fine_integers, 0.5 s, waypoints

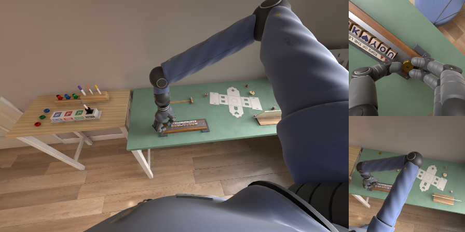R 585 -17 830, 0 0 -100, -55 84 0, 16, tips 0 -21 158, 15 19 160, -15 16 159. Base. Camera 132 -15 1504, 62 -8 -78, -14 -99 0
58513,-1720,82983,8926,-30087,-27,1582,0,-2082,15797,1517,1884,15956,-1517,1616,15948,0,0,0

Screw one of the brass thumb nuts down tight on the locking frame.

58644,-1591,82964,21344,-22997,-36,1845,0,-2175,15781,1517,1934,15953,-1517,1750,15948,1,-6,-6
